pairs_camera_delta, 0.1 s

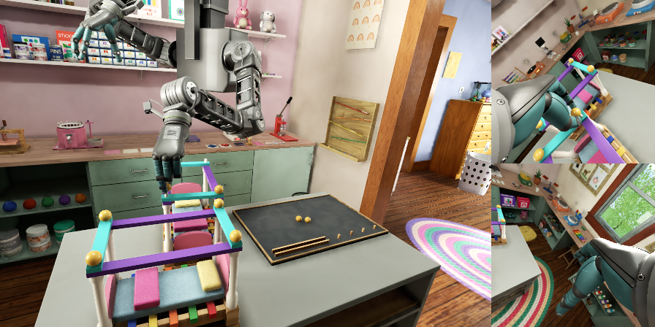R -447 -329 803, -6 94 34, -56 24 -79, 96, tips 15 -12 123, 21 106 124, 4 106 125, -13 107 122. L -182 49 601, -6 94 34, -3 -34 94, 9, tips 16 -30 124, 16 -62 125, 7 -45 64, -10 -42 57. Base. Camera 507, 6 -94 -34

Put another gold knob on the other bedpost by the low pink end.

R: position x=+0 y=+0 z=+0 | L: position x=+0 y=+5 z=+2 rotation rx=+0.0 ry=+0.1 rz=-0.2 grip=-9 thumb thumb_x=+1 thumb_y=-7 thumb_z=-2 index index_x=+1 index_y=+6 index_z=-2 middle middle_x=+0 middle_y=+0 middle_z=+0 ring ring_x=+0 ring_y=+0 ring_z=+0 | base forward=+0 left=+0 turn_left=+0.0
